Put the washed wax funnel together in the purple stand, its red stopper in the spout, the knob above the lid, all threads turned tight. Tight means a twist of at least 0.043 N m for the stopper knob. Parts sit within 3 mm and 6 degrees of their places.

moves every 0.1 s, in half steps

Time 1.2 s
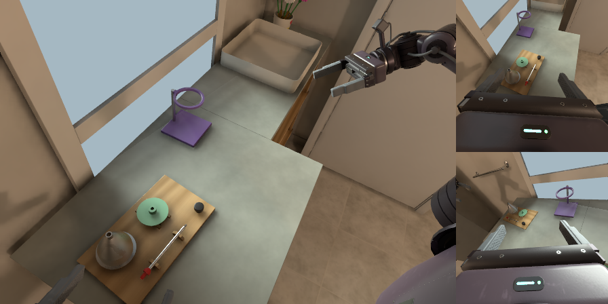C551 R572606397411540481493529595110e670581338 L478605276512558581598508480110e497594156

R501498496 L501498496
B501497500
B503489499
L502500501 B507479497
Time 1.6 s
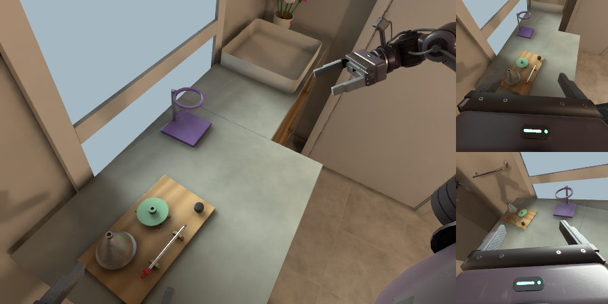C551 R573606398411541481493529595110e671581340 L478605276512558581598508480110e497594158

B510469496
B513460495
B515453495
B516448494
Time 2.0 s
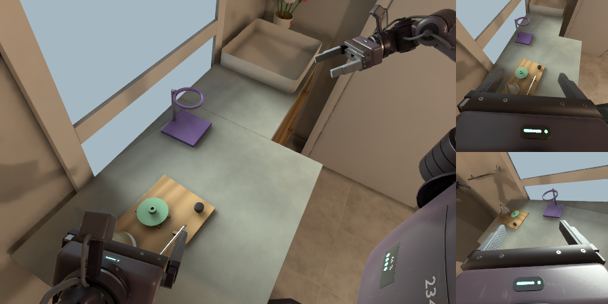C551 R578607420410540482494529595110e674581356 L481605300513558580597508478110e498594177

B517445493
B517444493
B517446494
B516449494
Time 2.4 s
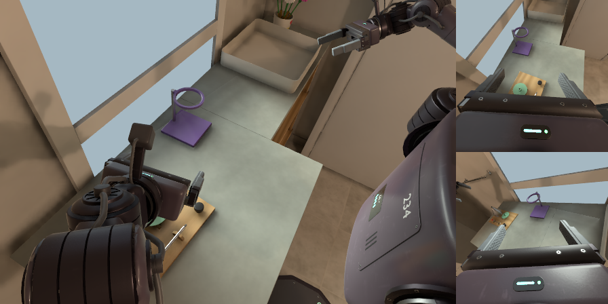C551 R585607446410540484496530595110e680581379 L486605328515558580597508476110e500594204

B515454494
B512461495
B509469497
B506479498
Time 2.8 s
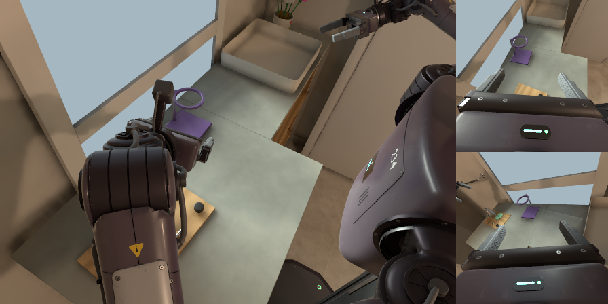C551 R590607463410540485497530595110e685581396 L490605346516558580596508475110e502594224

B504490499
hold
hold
hold
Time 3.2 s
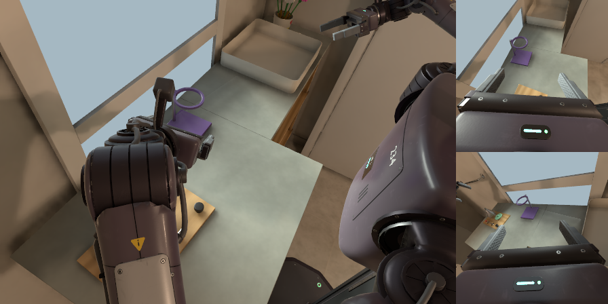C551 R590606463410540485498529596110e685581399 L489605346516558580596508475110e503594226

hold
hold
hold
hold
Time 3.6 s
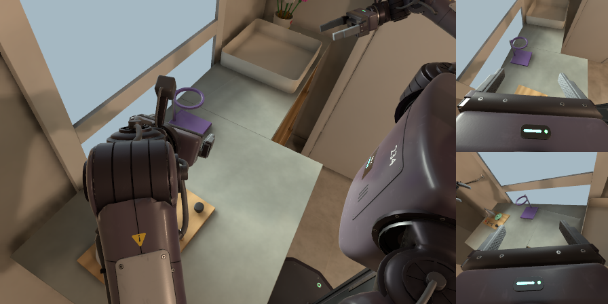C551 R590607464410540485498530596110e685581399 L490605348516558580596508475110e502594227

hold
R498498493500500500500 L500500494500500500497
R488502486494500500500 L494506492498494499500
R471508472487500500500 L487514487496486499490
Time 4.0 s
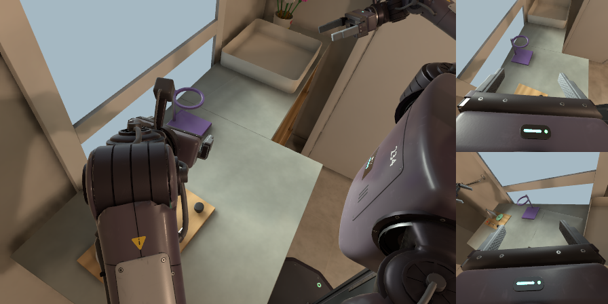C551 R588607462410540484498533594110e685582399 L489606347514559580597508478105e502594227

R448516454479500500500 L476526477493478496500
R431522435471498499500 L467534466490470492492
R420524428467498498500 L462540462487466494500
R420524428467500498500e487540521 L462542462487466494493
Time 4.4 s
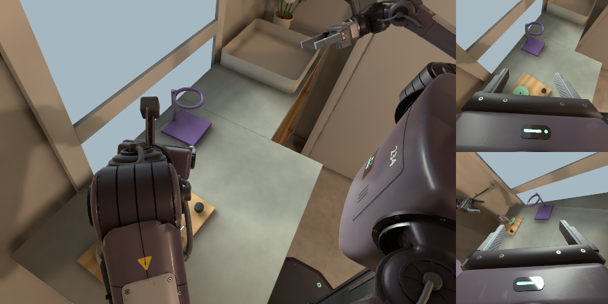C551 R572612449410537475497553585110e683588402 L481614340499565576600502500086e505594222

R422526428466500500500e485538520 L461542464487466494500
R422526428466498500500e481530527 L461540464487466494492
R422526430467498498500e476526530 L464540463489466494500
R420524430467500498500 L464540461489466494492
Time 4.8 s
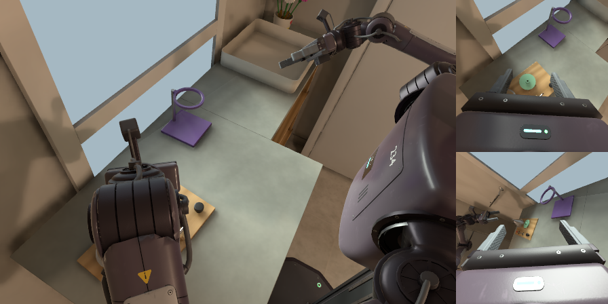C551 R554618433411530465498573569110e679596407 L473623333484572568597498525070e508594219

R420524428466500500500 L464540461487466494500
R422524428466498500500 L462540460487464494493
R422524430466498500500 L464540463487464494500
R421526432467500498500 L466540464487466494492
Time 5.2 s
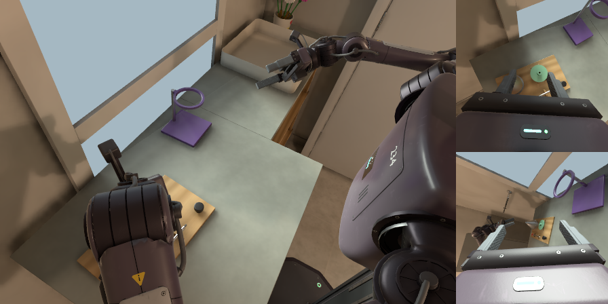C551 R537624418412521457498588548110e672597416 L464632325471579554586497550055e508594219

R421526432467500498500e430460572 L466540464487466494500
R421524432466500500500e408440582 L466540462487466494493
R421526432465500499500 L464538461489466494500
R421526432466500500500e368466569 L468538462489468494497e493504508
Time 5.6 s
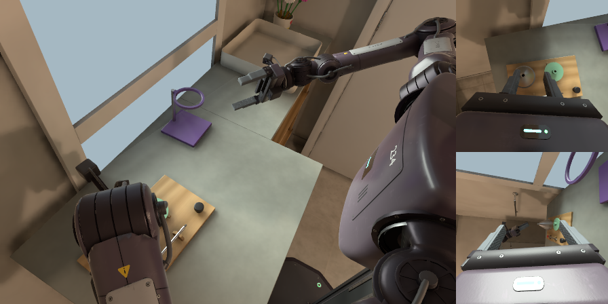C551 R521629405413512453499596526110e652587432 L457640318464584541573498569047e506596221

R423526433467500498500e368494552 L478530470491474495500
R422524428465500499500e370522538 L486516479492484498500
R440516447474500502500e401530520 L495506490496492499500
R462510467485500501500
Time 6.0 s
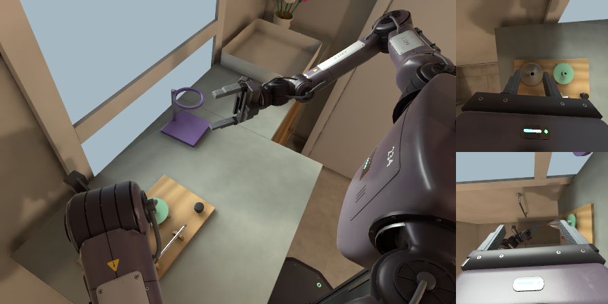C551 R504634391413501451500600502110e628589440 L453645313461587531562500578044e505596223

R484504484492500499500 L504498499
hold
hold
hold
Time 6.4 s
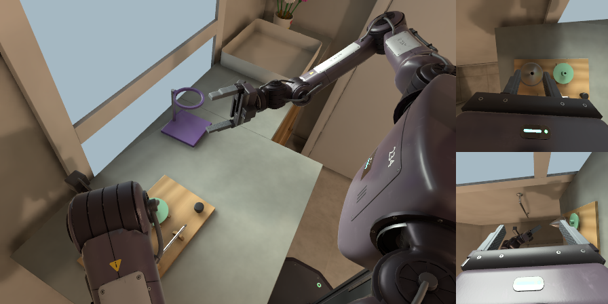C551 R503634390413500451500600500110e624590440 L454645313461587531562500578044e505596223

R501500498 L499510502
L497522503
L496540507
L495552509
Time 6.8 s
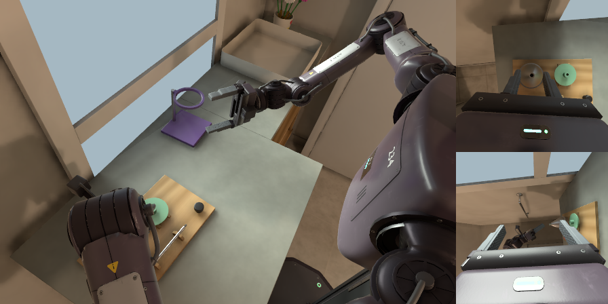C551 R503634390413500451500600500110e624590440 L452652314461587531562500578044e505598224

L496550507
L499540504
L501526503
L503514499
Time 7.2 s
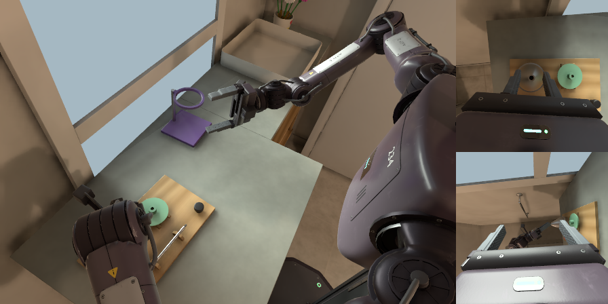C551 R503634390413500451500600500110e624590440 L452660315461587531562500578044e505601225

L503506499
hold
hold
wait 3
L503496499
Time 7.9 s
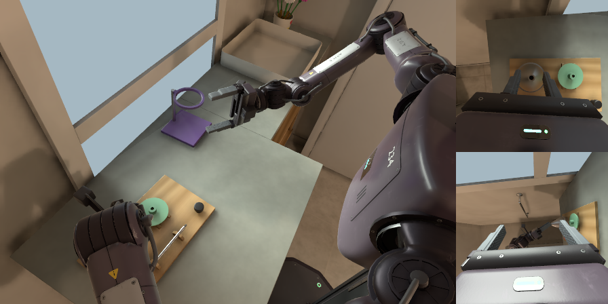C551 R503634390413500451500600500110e624590440 L452660315461587531562500578044e505601224

hold
L503496499
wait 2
L503498499500500500460
L503498499500500500460
L503500499500500500460
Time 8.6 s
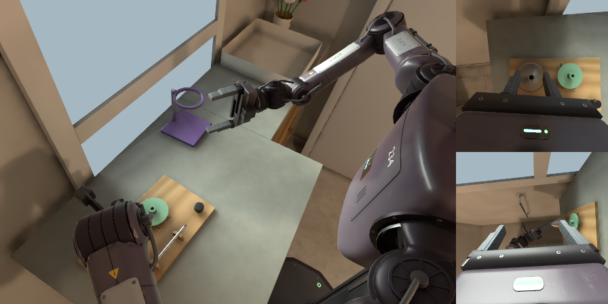C551 R503634390413500451500600500110e624590440 L452660315461587531562500578044e505601224

hold
hold
L503498499500500500464
hold
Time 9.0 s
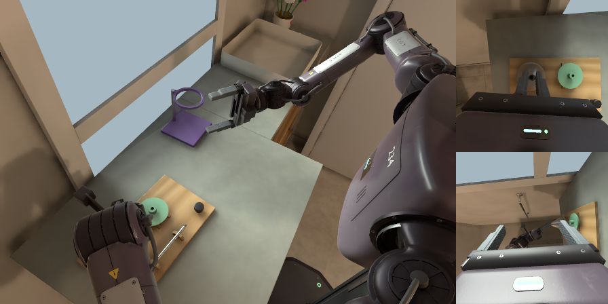C551 R503634390413500451500600500110e624590440 L452660315461587531562500578015e505601224

hold
L501496498
L501484498
L502468501e492484504
L507448504505500497500e492478504
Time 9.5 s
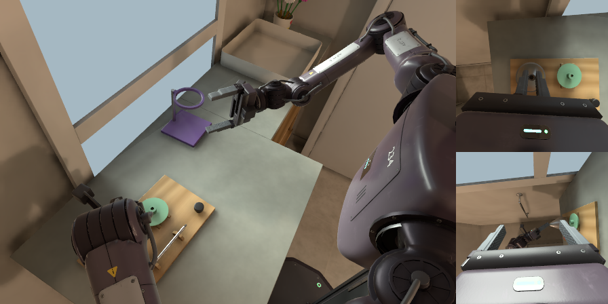C551 R503634390413500451500600500110e624590440 L452657315461587531562500578014e505600224

L512436508511500493500e495482503
L518448516519498487500e501494496
L524468524526496483500
L525484527529496482500
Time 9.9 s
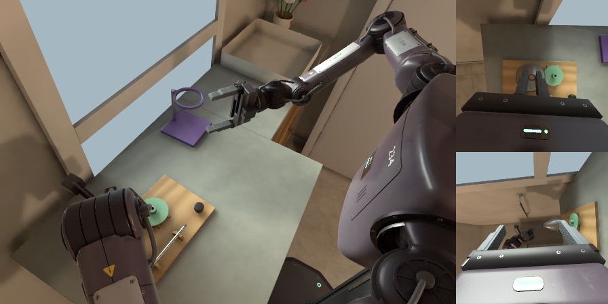C551 R503634390413500451500600500110e624590440 L455647319469585542560484578014e506597223

L525488527529498482500
L527490528529498482500
L527490528530496480500
L525488527530496480500
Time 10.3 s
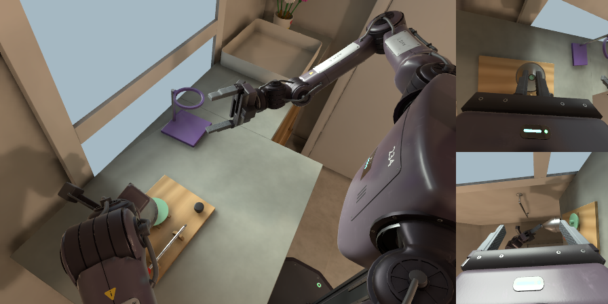C551 R503634390413500451500600500110e624590440 L460645325479578559554459573014e509598218

L525488525529498482500
L525488525529496482500
L525488525530496480500
L527488528530498480500
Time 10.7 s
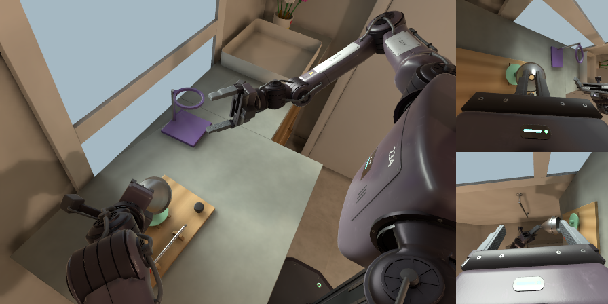C551 R503634390413500451500600500110e624590440 L465643331487567573546439564014e513599215

L525488527531496483500
L525488525529496482500
L525488525530496480500
L524486524530496480500
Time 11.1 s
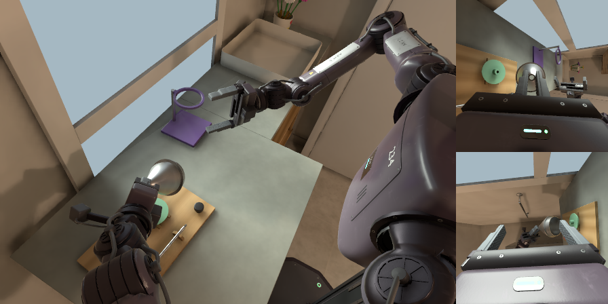C551 R503634390413500451500600500110e624590440 L470641337493550586535420549014e516601212

L524486524530498480500
L524486524531498483500
L524486524531496483500
L524486523530496480500
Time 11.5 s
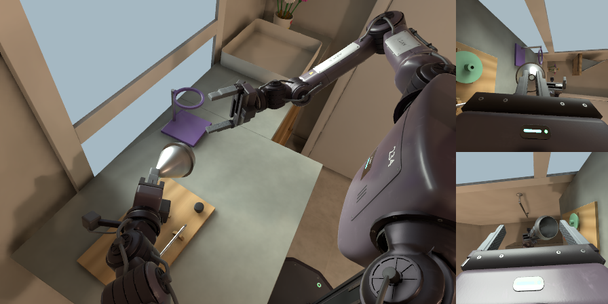C551 R503635390413500451500600500110e624590440 L475638343497528596519406528014e518605212

L524486523530496480500
L522486522529496482500
L522486522529498482500
L516488516521498486500
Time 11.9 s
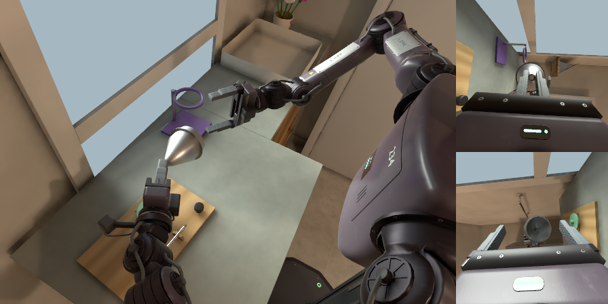C551 R503634390413500451500600500110e624590440 L480635348497506600505400507014e520612214

L512492508516498490500
hold
hold
hold
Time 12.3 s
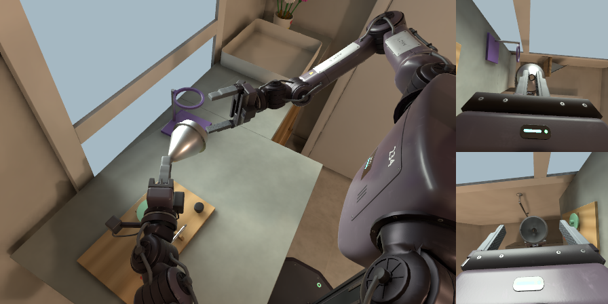C551 R503634390413500451500600500110e624590440 L481634349496500600500400500014e521614214

hold
R497498491
R489498475
R480498458
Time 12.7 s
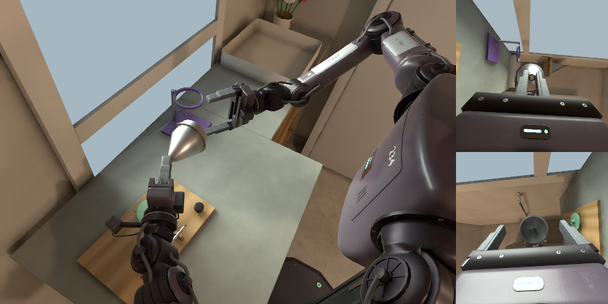C551 R501634386413500451500600500110e622590441 L481634349496500600500400500014e521614214

R474500445
R471500440
R474498445501502503500
R481498456
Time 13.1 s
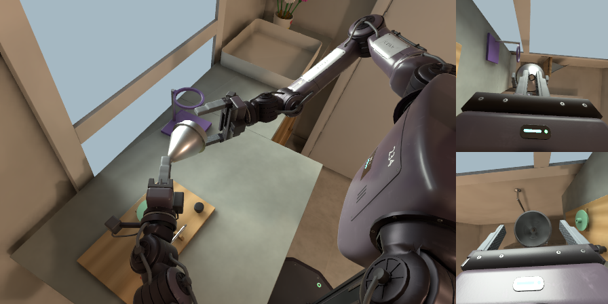C551 R494635374413500451499600500110e612594440 L481634349496500600500400500014e521614214

R487496468500500500500
R494498481
R497500489
R500500494
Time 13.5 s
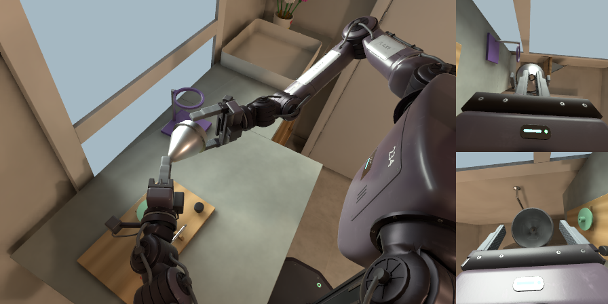C551 R493635370413500451500600500110e608595439 L481634349496500600500400500014e521614214

R501498498
hold
R503498499500500500460
R503498499500500500460
R503498499499500502460
hold
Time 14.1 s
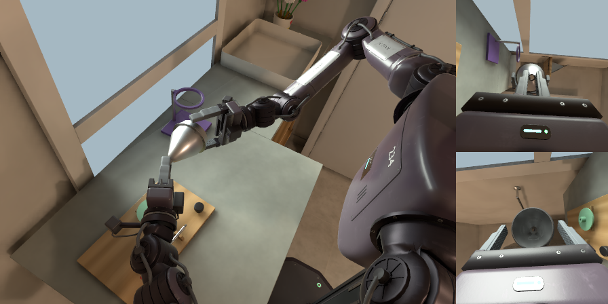C551 R492635370413499451499600500096e607595439 L481634349496500600500400500014e521614214

R502498501500500500460
R502498501500500500460
R504498501500500500490
R504498501500500500490
R502498501500500500490
hold
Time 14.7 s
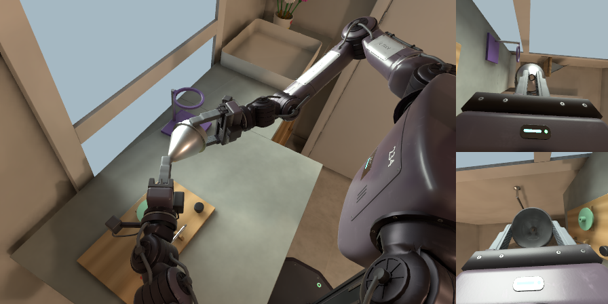C551 R492635370413500451500600500079e607595439 L481634349496500600500400500014e521614214

hold
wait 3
R504498499
R506496500e496492501
hold
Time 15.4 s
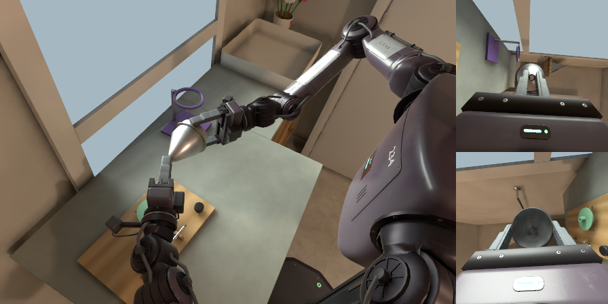C551 R493634370413500451500600500079e607595439 L481634350497500600500400500014e521614214

hold
hold
L501500498500500500524
hold
L501498498
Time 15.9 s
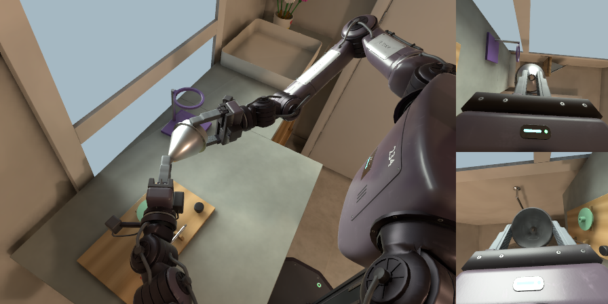C551 R493634370413500451500600500079e607594439 L481634350497500600500400500017e521614215

hold
hold
hold
L504498493
L505498478
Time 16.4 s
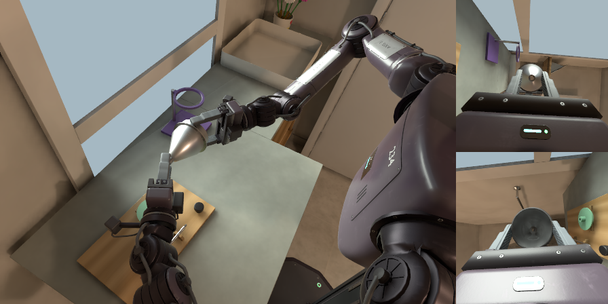C551 R493634370413500451500600500079e607594439 L481634349497500600500400500038e521614214

R504498501502500501500 L505502459497504503500
R505496504504500499500 L508506444491510508500
R507496511511498497500 L512508449488516511500
R511494518516496497500 L513510473484522516500
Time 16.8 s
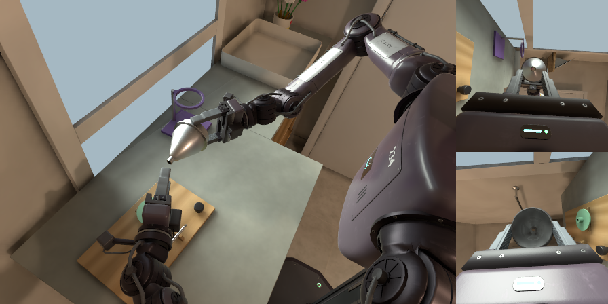C551 R493634372413503451501600505079e609592440 L482636339503505600505400505038e523605208

R512494523518496495500 L511512491482526517500
R513494525521496494500 L511514497481526519500
R513494525521494494500 L511514497481526519500
R513492523521494494500 L512514495479526518500
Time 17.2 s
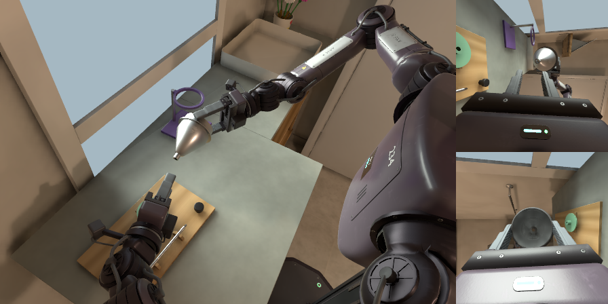C551 R496633377415515449505598520079e615587441 L484639338521521596521404516038e519604211

R512492523521496494500 L513514494479528518500
R512494523521496494500 L511514493479526518500
R513494525520496496500 L509514492479526518500
R513492525520496496500 L511516493479526518500
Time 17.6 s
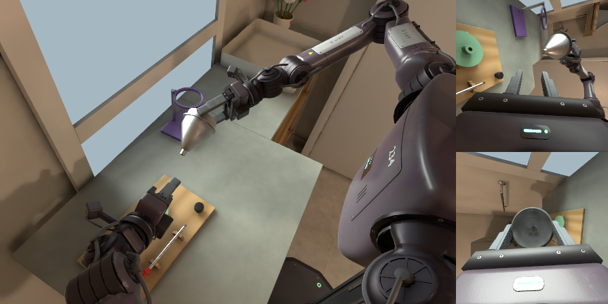C551 R498632382418527449508593536079e621582441 L486642336535538586538411525038e512603217

R513492525521496494500 L510514495480526517500
R513494525521496494500 L511514493480526517500
R513494525521496494500 L509514492481526519500
R512492523521496494500 L508514490481528519500
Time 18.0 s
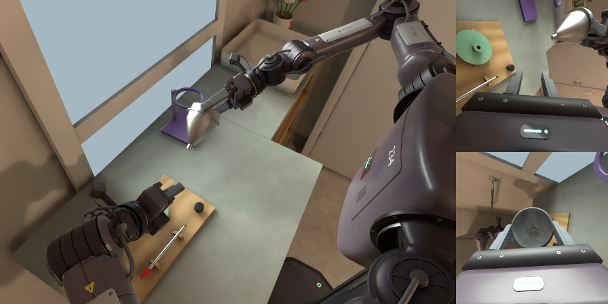C551 R500631388421539452511585551079e625579441 L487646335544555571555421528038e505601226

R512492523521494494500 L508514490479526518500
R513494525519494494500 L507514492479526518500e467468548
R513494525518496495500 L507514492479526518500e468454546
R513492525520496496500e501482498 L505512491481526519500e471450545
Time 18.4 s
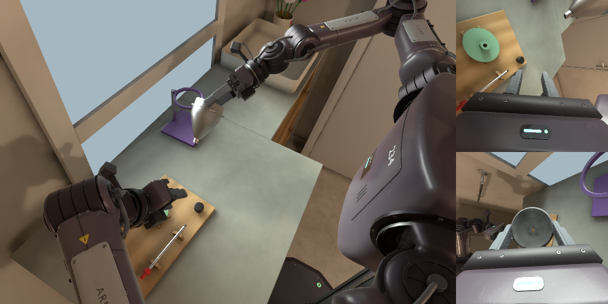C551 R502630394425549456512576564079e627577440 L488649333548571552570434526038e498594235

R513492525521496494500 L508512490481526519500e474454546
R513492525523496495500 L506512489479526518500e477448551
R513494525521496494500 L504514489479526518500e479444552
R513492525521496494500 L503512490481526519500e486446554
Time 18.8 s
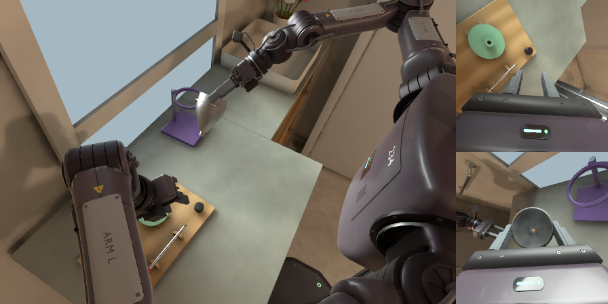C551 R505629400429559463513564576079e628574440 L489652331545584531583448520038e493583244

R513492525521496494500 L503512490481526519500e488450555
R511492525521496494500 L504512489482526517500e492448556
R511494525521496494500 L504512489480526517500e496444558
R511490525521496494500 L501510490479526518500e500442563
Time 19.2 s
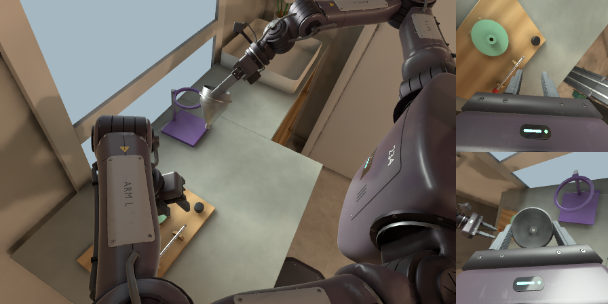C551 R507628406433568471513550586079e628571439 L489655329537592510592462509038e492571256

R513490525521494494500 L501510490481526519500e506444565
R513492525521494494500 L501510490481526519500e511446564
R513492525521496494500 L499508489481526519500e512456565
R513492525521496494500 L499508489481526519500e512472565
